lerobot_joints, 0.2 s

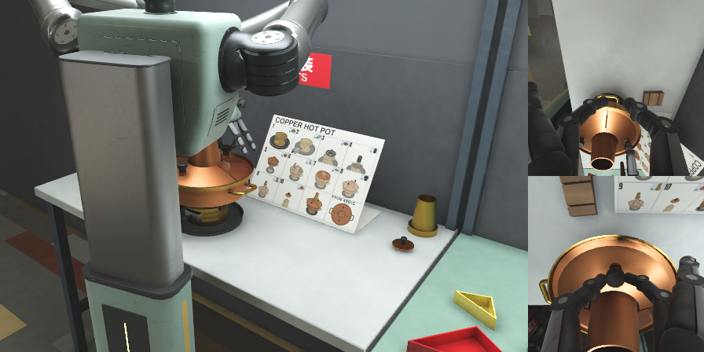R joints 105 1 -113 99 -64 12 -71, 449 54 225, 0 1 -100, -20 -98 -1, 22, tips 0 -22 144, 23 92 138, 0 18 145, -23 91 138. L joints 134 55 -134 119 -73 17 -50, 461 328 324, 1 0 -100, 96 -29 1, 21, tips 0 20 145, 23 -102 129, 0 -19 146, -23 -103 129. Torso joints 851. Base. Camera -834 -577 748, 85 33 -40, 37 -93 1
{"right_j1.pos": 105.5, "right_j2.pos": 0.5, "right_j3.pos": -113.4, "right_j4.pos": 98.9, "right_j5.pos": -64.5, "right_j6.pos": 11.5, "right_j7.pos": -70.5, "right_grip.pos": 18, "right_thumb_x.pos": 0.0, "right_thumb_y.pos": -21.9, "right_thumb_z.pos": 144.1, "right_index_x.pos": 23.0, "right_index_y.pos": 91.9, "right_index_z.pos": 138.0, "right_middle_x.pos": 0.0, "right_middle_y.pos": 18.3, "right_middle_z.pos": 145.4, "right_ring_x.pos": -23.0, "right_ring_y.pos": 90.7, "right_ring_z.pos": 138.4, "left_j1.pos": 134.1, "left_j2.pos": 55.3, "left_j3.pos": -134.3, "left_j4.pos": 118.6, "left_j5.pos": -73.0, "left_j6.pos": 17.1, "left_j7.pos": -50.4, "left_grip.pos": 17, "left_thumb_x.pos": 0.0, "left_thumb_y.pos": 20.4, "left_thumb_z.pos": 145.3, "left_index_x.pos": 23.0, "left_index_y.pos": -102.5, "left_index_z.pos": 129.0, "left_middle_x.pos": 0.0, "left_middle_y.pos": -18.7, "left_middle_z.pos": 146.4, "left_ring_x.pos": -23.0, "left_ring_y.pos": -102.6, "left_ring_z.pos": 129.3, "t1.pos": 850.5, "forward.pos": 0.0, "left.pos": 0.0, "turn_left.pos": 0.0}

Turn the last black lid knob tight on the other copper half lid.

{"right_j1.pos": 103.0, "right_j2.pos": 1.3, "right_j3.pos": -110.4, "right_j4.pos": 98.3, "right_j5.pos": -68.1, "right_j6.pos": 9.7, "right_j7.pos": -45.2, "right_grip.pos": 6, "right_thumb_x.pos": 0.0, "right_thumb_y.pos": -9.9, "right_thumb_z.pos": 140.1, "right_index_x.pos": 23.0, "right_index_y.pos": 88.9, "right_index_z.pos": 140.0, "right_middle_x.pos": 0.0, "right_middle_y.pos": 1.3, "right_middle_z.pos": 138.4, "right_ring_x.pos": -23.0, "right_ring_y.pos": 83.7, "right_ring_z.pos": 142.4, "left_j1.pos": 134.0, "left_j2.pos": 55.3, "left_j3.pos": -134.3, "left_j4.pos": 118.6, "left_j5.pos": -72.9, "left_j6.pos": 17.1, "left_j7.pos": -50.4, "left_grip.pos": 17, "left_thumb_x.pos": 0.0, "left_thumb_y.pos": 20.3, "left_thumb_z.pos": 145.4, "left_index_x.pos": 23.0, "left_index_y.pos": -102.3, "left_index_z.pos": 129.2, "left_middle_x.pos": 0.0, "left_middle_y.pos": -19.0, "left_middle_z.pos": 145.8, "left_ring_x.pos": -23.0, "left_ring_y.pos": -102.5, "left_ring_z.pos": 129.4, "t1.pos": 850.7, "forward.pos": -0.1, "left.pos": 0.2, "turn_left.pos": 0.0}
